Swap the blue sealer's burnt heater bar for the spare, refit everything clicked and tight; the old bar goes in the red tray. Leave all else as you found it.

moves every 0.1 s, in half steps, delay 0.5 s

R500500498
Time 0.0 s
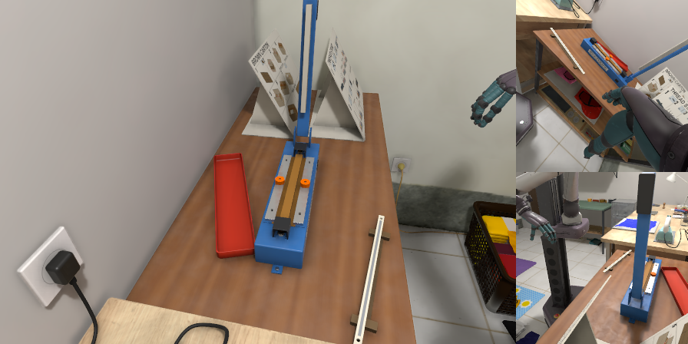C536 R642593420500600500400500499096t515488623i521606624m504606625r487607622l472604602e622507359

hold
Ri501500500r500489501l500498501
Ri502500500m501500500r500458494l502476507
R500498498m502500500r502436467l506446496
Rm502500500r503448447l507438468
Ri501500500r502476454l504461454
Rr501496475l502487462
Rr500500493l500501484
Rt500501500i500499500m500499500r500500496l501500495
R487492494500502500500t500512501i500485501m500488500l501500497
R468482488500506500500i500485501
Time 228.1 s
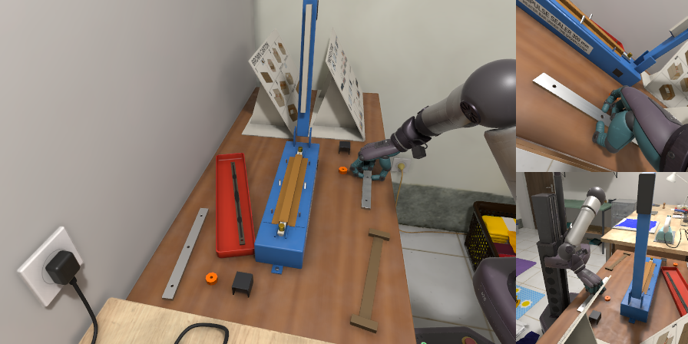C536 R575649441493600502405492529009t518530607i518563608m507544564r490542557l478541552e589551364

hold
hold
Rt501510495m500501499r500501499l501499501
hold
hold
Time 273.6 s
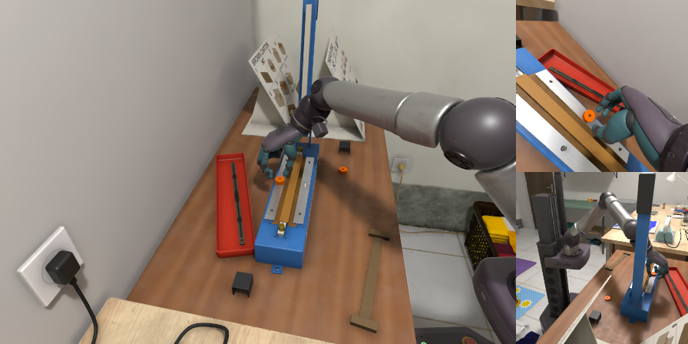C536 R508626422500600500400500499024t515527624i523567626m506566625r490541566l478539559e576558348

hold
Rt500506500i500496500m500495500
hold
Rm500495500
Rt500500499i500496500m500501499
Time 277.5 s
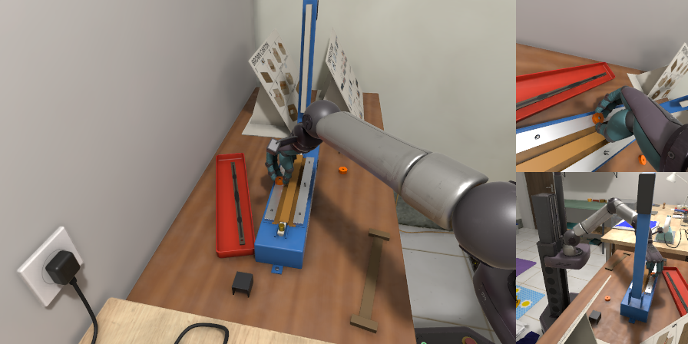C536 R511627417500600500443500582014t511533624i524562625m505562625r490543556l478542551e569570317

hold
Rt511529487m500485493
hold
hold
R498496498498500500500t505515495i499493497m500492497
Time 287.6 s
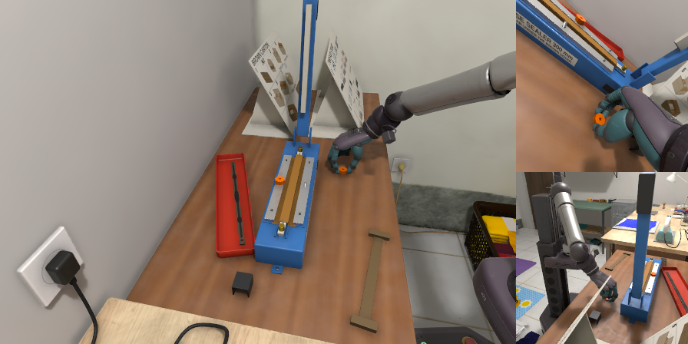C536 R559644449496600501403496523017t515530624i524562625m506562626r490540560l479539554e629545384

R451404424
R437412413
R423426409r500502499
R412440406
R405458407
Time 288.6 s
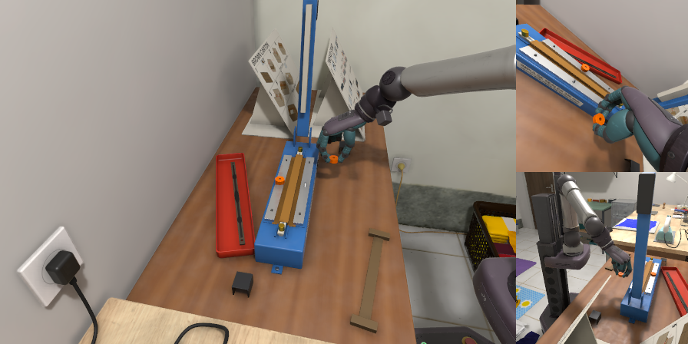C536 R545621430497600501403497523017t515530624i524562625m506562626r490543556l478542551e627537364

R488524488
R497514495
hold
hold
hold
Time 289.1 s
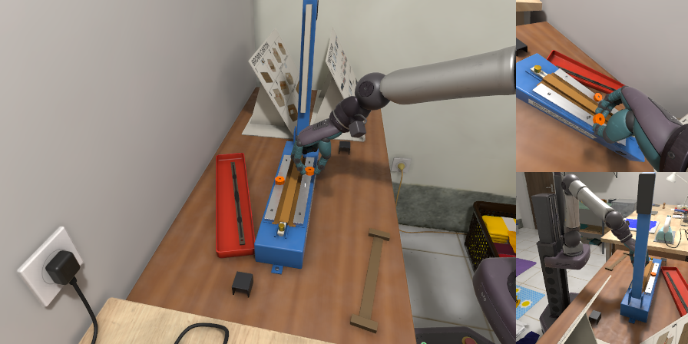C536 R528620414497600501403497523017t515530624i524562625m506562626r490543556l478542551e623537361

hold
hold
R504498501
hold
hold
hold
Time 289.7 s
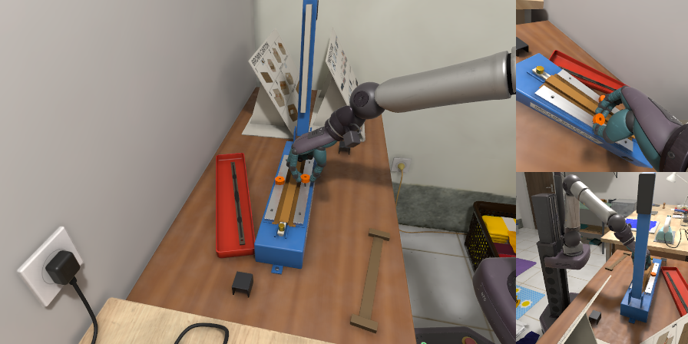C536 R526623413497600501403496523017t515530624i524562625m506562626r490543556l478542551e621537363

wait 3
R502500500
R500502500
R500506500
R500508500
R502512498
R502512498
R502512498
R502508500
hold
hold
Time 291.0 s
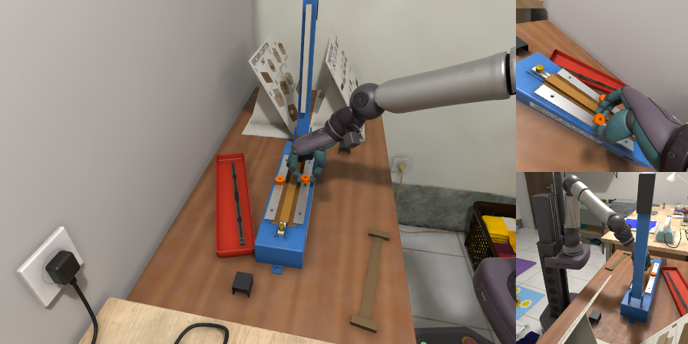C536 R526624413497600501403496523017t515530624i524562625m506562626r490543556l478542551e621538363

hold
R502498500499500496500t500507498i500497499m500497499
R502498500498500491500t500502500i500499500m500499500
R500498500t500498500i500501500m500501500
R496498497t500496500i500503500m500503500
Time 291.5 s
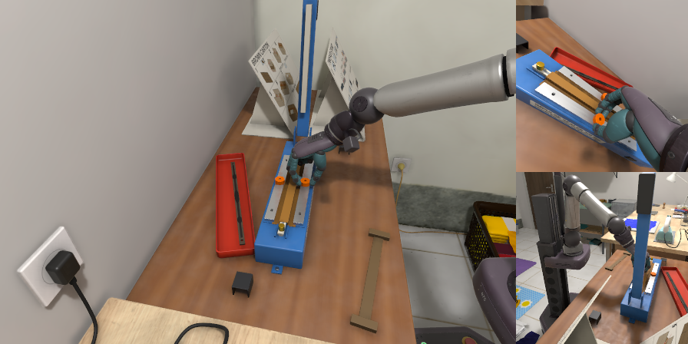C536 R526626413497600501403496523017t515530624i524562625m506562626r490543556l478542551e621538364

R477498480
R466498461
R499498453m500501500
R543498465
R552498504t500502500i500501500m500502500r500500503l500500502
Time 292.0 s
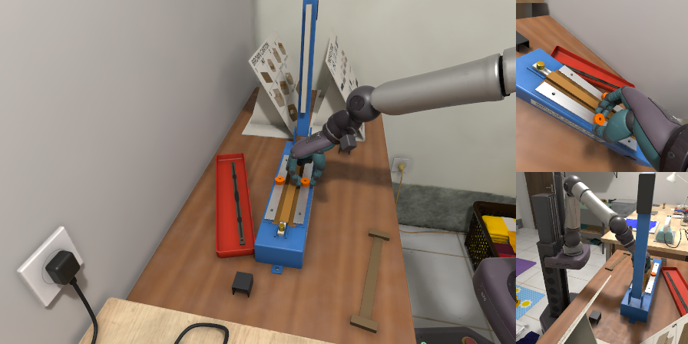C536 R526626413500600500403500523020t515528625i524563625m506563626r490543556l478542551e619538364

R531498542r500497506l500499503
R522500567m500500499r500498504
R528500578r500499502l500499502
R500500565500500500500m498492497r500500502l500500502
R463500544i498493499m499494498
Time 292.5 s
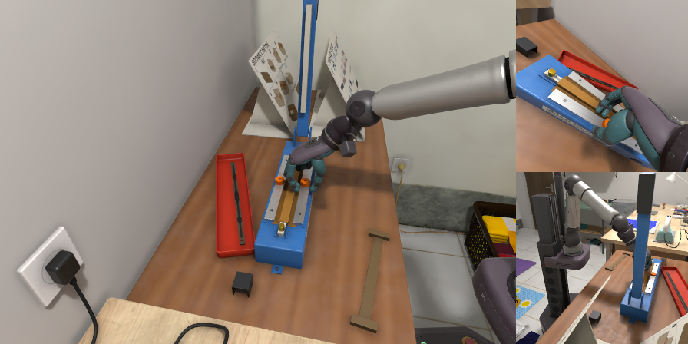C536 R526626407500600500403500523025t515525624i524565625m506565626r490543556l478542551e620537361

R455502500i498490498m500499500
R471500458i499497500r500500502l501500502
R480498433i499500500r500500502
R479496429i500501500r500500502
R508498436i500501500l500499501
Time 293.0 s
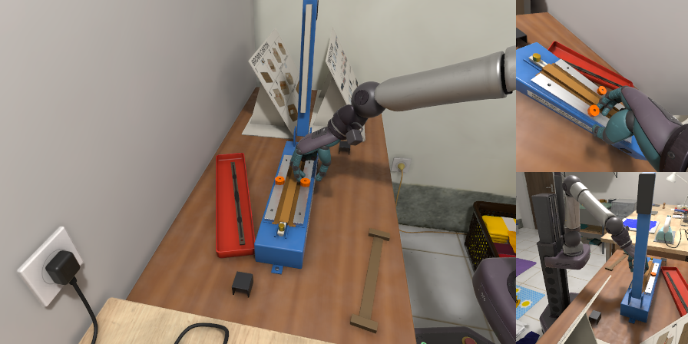C536 R529626418500600500403500522027t515527625i525570626m506567625r490541561l478541555e621538365

R544498457t506508499r500499501
R552498504t502504499r500499501l500499501
R531498542t500501500
R522500567r500500501l501500501
R528502578
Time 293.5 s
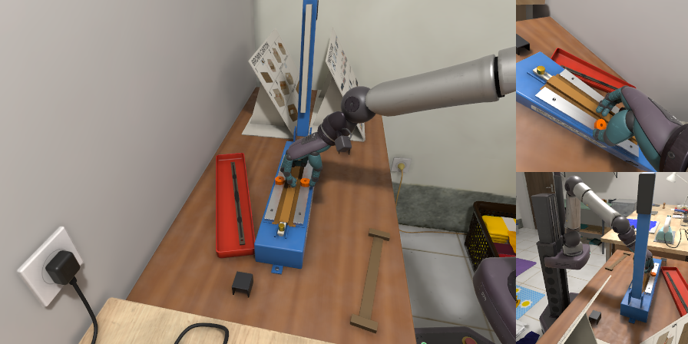C536 R523626410500600500402500522029t512522625i523566625m506566625r490541564l479541557e617539364

R500502565m498492498
R463502544m499494498
R455500500i499491499m500499500
R471500458i500498499
R480498433
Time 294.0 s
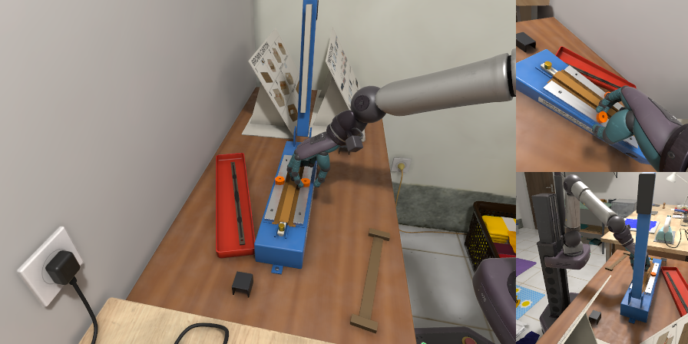C536 R528626413500600500402500522029t515527624i524570626m507573627r490540566l479539559e621537362

R479496429i500501500m500501500
R506498436t506503500
R544498457t507508499
R550498503t503504499
R531498542t500501500
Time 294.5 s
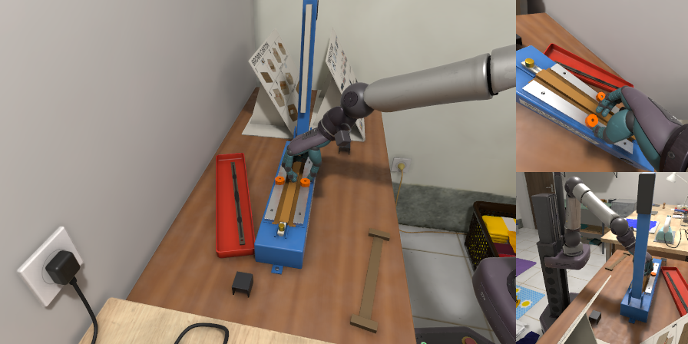C536 R524626416500600500403500522024t512527624i524565625m506566625r490540566l479540559e617539366

R522500567t499499500
R529500576m499495499
R501500563m498492498
R461500544i498493499m499494498
R455500500i498490498m500499499
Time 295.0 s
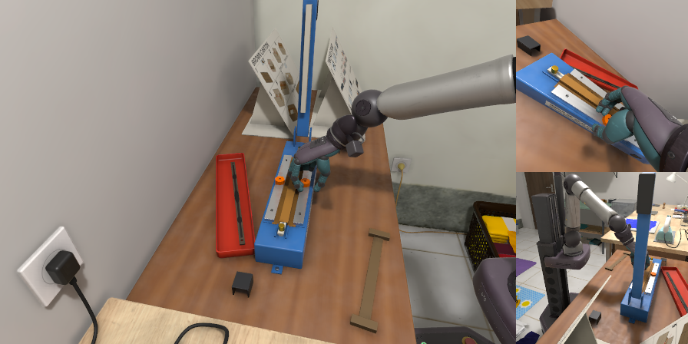C536 R528626407500600500402500522025t516528624i524566625m507569626r490540566l479540559e621537360

R473500458i500497499m500501500
R482498434i501500500
R479498429i500502500
R506500436t505503500
R543498457t506507499
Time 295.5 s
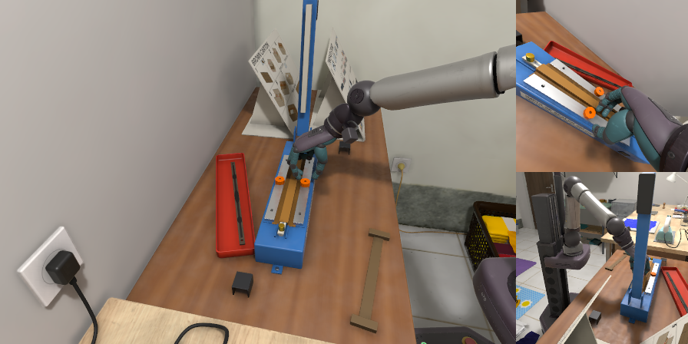C536 R526626420500600500402500522024t515527624i524567626m506565625r490540566l479540559e619539366

R550498503t502504500
R531498542t500501500
R524500568m500499500
R531500577m499495499
R501500563m499492498
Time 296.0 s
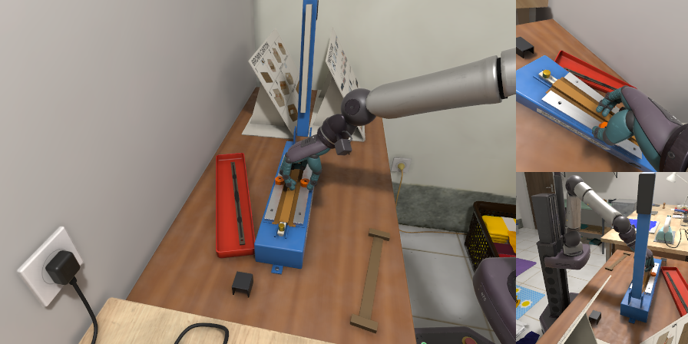C536 R523626408500600500402500522026t515526625i523566625m506566625r490540566l479540559e617538362

R461502544i499492499
R455502500i499490499m500499500
R471500458i500497500m500501500
R482496434i500500501
R479496429i500502500
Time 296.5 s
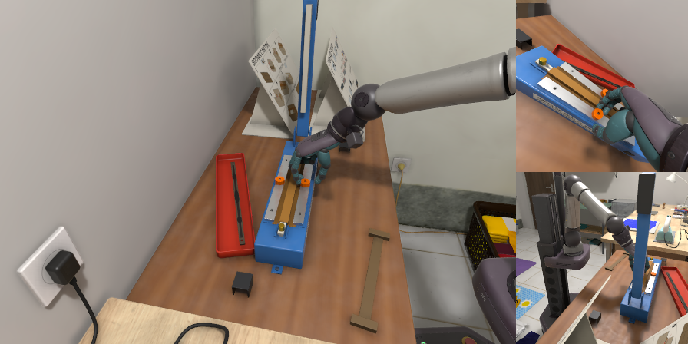C536 R530626416500600500402500522029t515528624i525575626m506568626r490540566l479540559e620538363

R506498436t506503500i500501500
R544498457
R552500504
R531498542t500501500
R522500567m500499500
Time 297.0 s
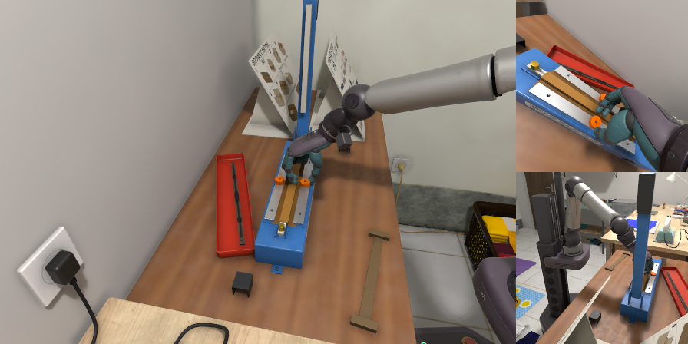C536 R524626414500600500403500522029t509522625i524566626m506566625r490540566l479540559e617539364

R528500578m499495499
R500500565m499492499e486514542
R460500550i498492499m500494499
R446500527i498491499m500499500
Ri500498500m500501500
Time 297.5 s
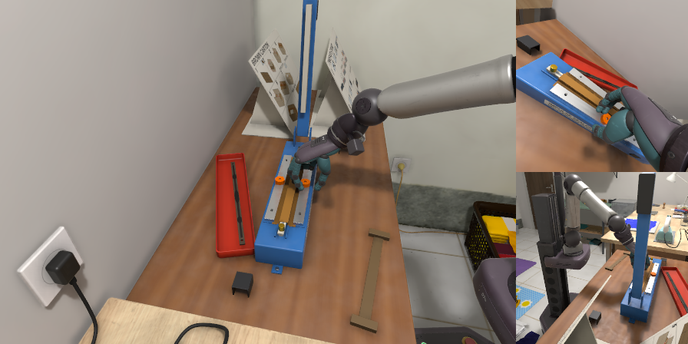C536 R528626409500600500402500522027t516527625i524566625m507572626r490540566l479540559e621537360

R487500502
hold
Ri500501500
hold
R505498485
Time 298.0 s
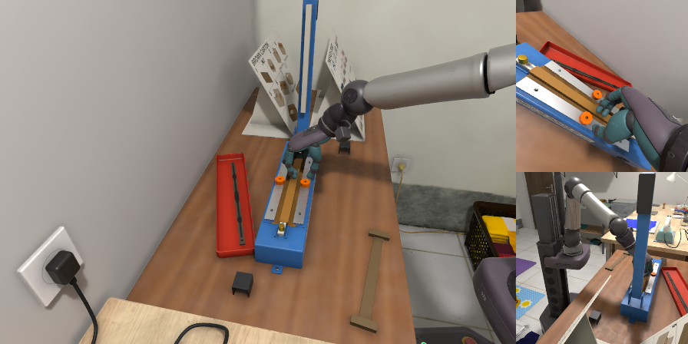C536 R524626421500600499402500522023t515527625i523565625m506565625r490540566l479540559e617540368

R514498458
R506498436
R485498428
R490498431t504500500
R527498442t508505500
R551498479t506507499
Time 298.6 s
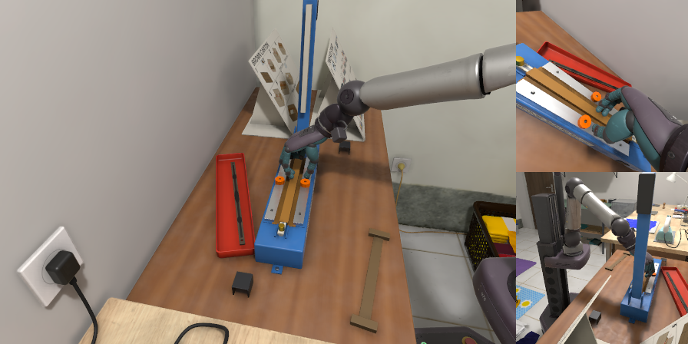C536 R523626420500600500403500522024t515528625i524566626m506566625r490540566l479540559e616540369

R540498524t501502500
R524500557
R529500575
R517502572m499493498
R477500557m499492498
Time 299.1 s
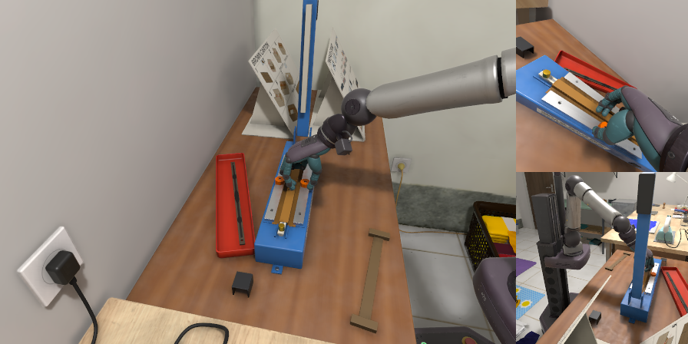C536 R523626408500600500402500522026t514526625i524566626m506566625r490540566l479540559e619538361

R455500524i498490498m500497499
R464500477i499494499m500501500
R480500443i500499500
R477498429
R488498431
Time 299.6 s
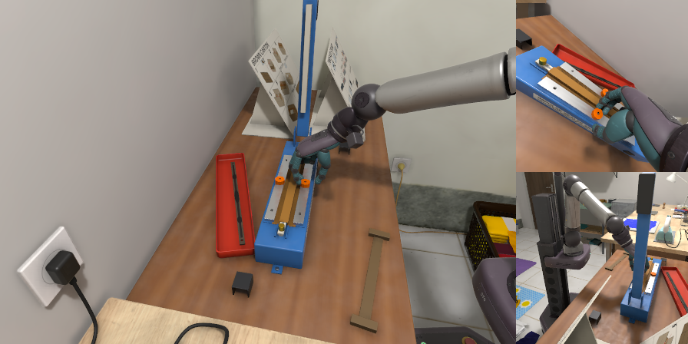C536 R529626416500600500402500522029t516528625i526575627m506568626r490540566l479540559e621538363

R527498442t507505499
R551498479t507508499
R540498524t501502499
R524500555
R529500575t499499500m499497500
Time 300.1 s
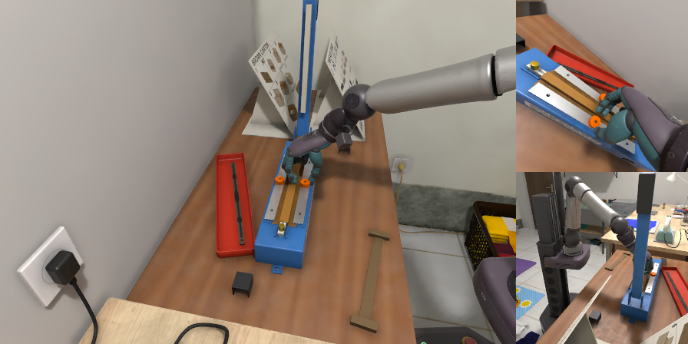C536 R524626414500600500403500523028t509523625i524566625m506567625r490540566l479540559e617539364

R518500577m498495499
R477500561m498490498
R457502537m499492498
R465502481i498494498m500499499
R480500443i499499499m501501500
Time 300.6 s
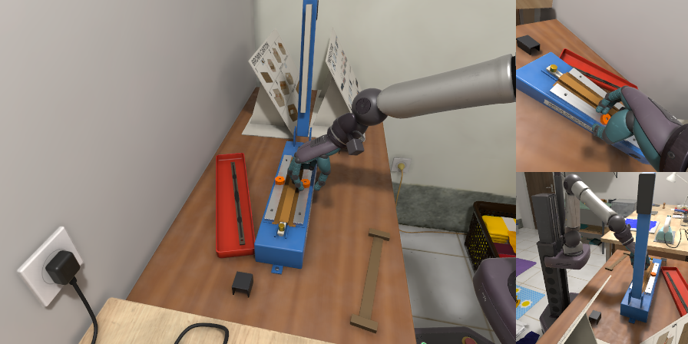C536 R528626409500600500402500521026t516528624i524566626m508571626r490540566l479540559e621537361

R477496427m501502501
R490498431i500501501
R528500438t511502501
R551502467t518505502
R539502521t507504500
